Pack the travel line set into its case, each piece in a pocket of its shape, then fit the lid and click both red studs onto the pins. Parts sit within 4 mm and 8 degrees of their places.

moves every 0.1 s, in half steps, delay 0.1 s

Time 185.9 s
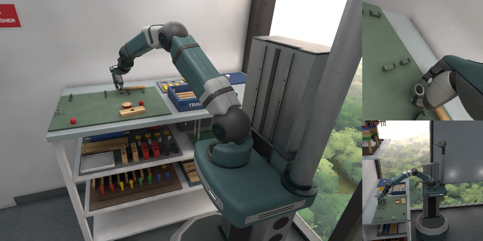C530 R418607525500600500437500578014t515526624i516566626m506543574e493528440

Rt500503500i500495500
Rt500501500i500498500
Rt500505499i500495499m500500498
Rt500509498i501492497m501500497
Rt500510498i501491497m501500497
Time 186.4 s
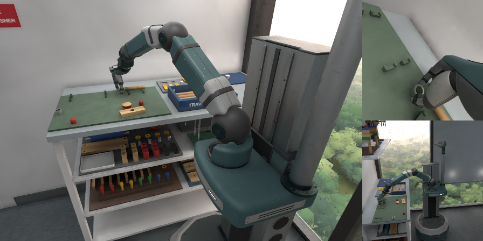C530 R418606525500600500437500578012t515526624i515564626m506543574e493528440

Rt501512497i502490497m500500497
Rm500500497
Rm500500497
Rt501509498i501492498m500500497
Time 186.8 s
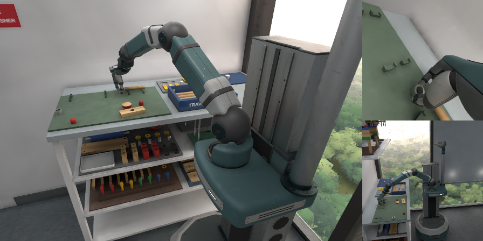C530 R418607525500600500437500578010t515528624i516563625m506544570e493528440

R500498500t501504499i500496499m500500497
R500486500
R500474500m500501499
R500464500t500505499
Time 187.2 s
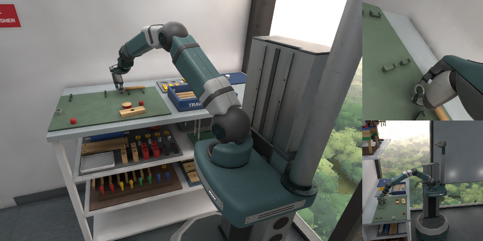C530 R418605525500600500437500578011t516527624i516564625m507544566e493528440

R500462500
R501476498
hold
R500498500
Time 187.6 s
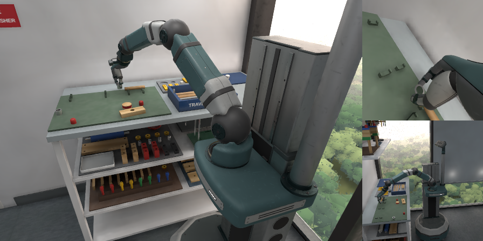C530 R418599525500600500437500578012t515527624i516564625m507544566e494526438

hold
Rm500500501
hold
R514494504500502500500
R542482512500506500500
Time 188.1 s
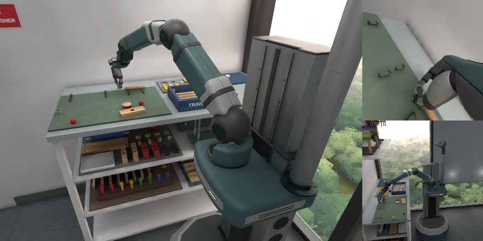C530 R418598525500600500437500578012t515527624i516564625m507544566e494526438

R570480520500510500500
R590488526500514500500
R600494530500516500500
R601498531500516500500
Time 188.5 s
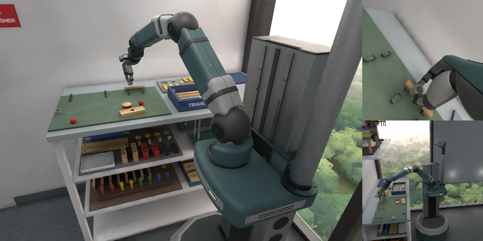C530 R434595530500600500444500583012t515527624i516564625m507544566e500521437

R603500532498516499500
R606500531498516499500i500495499
R606500531500518500500t500506499i500494499
R606498531500518500500t501507499m500500499
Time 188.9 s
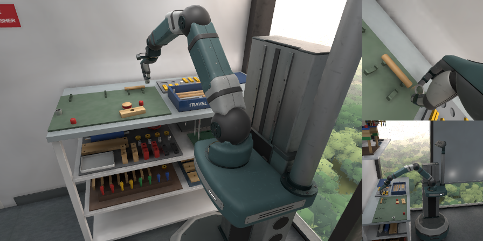C530 R456595536500600500455500589012t515527624i515564625m507544566e509516437

R606500531499516497500i501493498
R606500531499516497500m500500498
R606500531500518500500t500507498i501491497
R606500531500518500500i501493498
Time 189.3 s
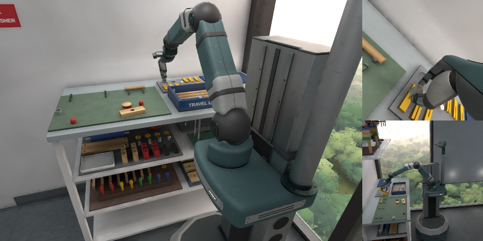C530 R478595543501600500467501595011t516527624i515563625m507544565e517514438

R606500531500518500500t500506499i501495499
R606500531500518500500m500500501
R604504530500518500500i501494499
R598512529501516498500t500505499i500495499
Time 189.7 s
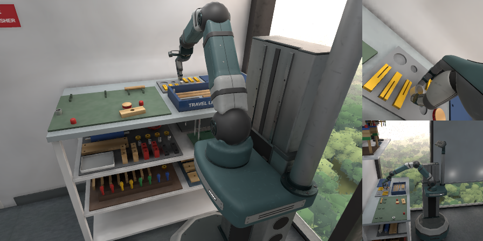C530 R501595550500600499481501598011t515527624i515564626m507544565e524514440

R574524521501512498500
R537536512m500500501
R514540504
R504532500
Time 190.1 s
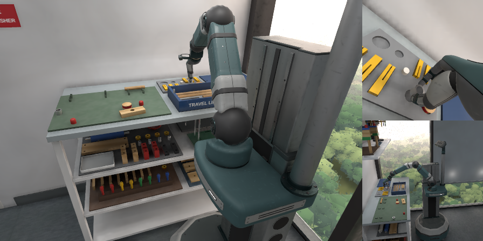C530 R513601554501600500488501599011t515527624i515564626m507544566e529516443

R501520498
R501508498
hold
R502498501
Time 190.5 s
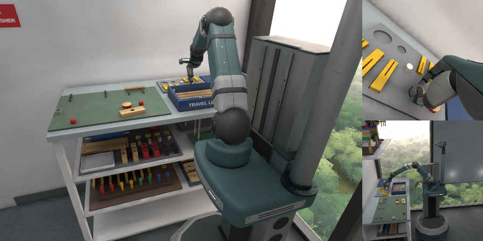C530 R513605553501600500488500599011t515527624i515564626m507544566e529518445

hold
R500500500499502502500
R497502501
R497508501499502502500
R498514499
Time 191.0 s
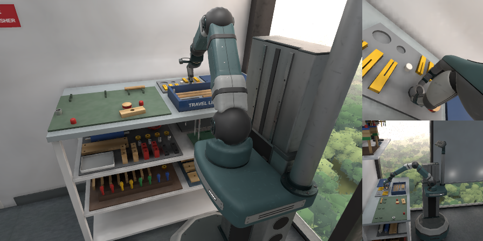C530 R513605554500600499489501599011t515527624i515564626m507544566e529518445

R500512500
R500506500
hold
hold
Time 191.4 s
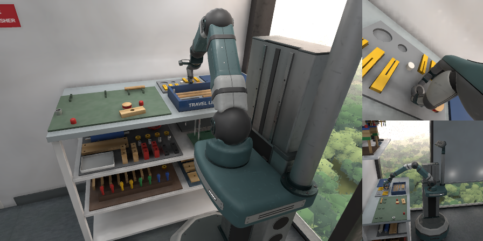C530 R513607554500600499489501599011t515527624i515564626m507544566e529518446

R501500498
Rt500503499i501496499m500500501
Rt500501500i500499500
Rt500499500i500501500m500500499
Rt500497500i500503500m500500499
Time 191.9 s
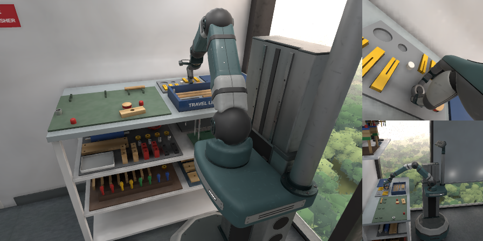C530 R513607553500600499489501599012t515527625i515564626m507544567e529518446

Rt500495500i500505500
hold
Rt500499500i500504500m500499503
Rt500501500i500501500m500500506
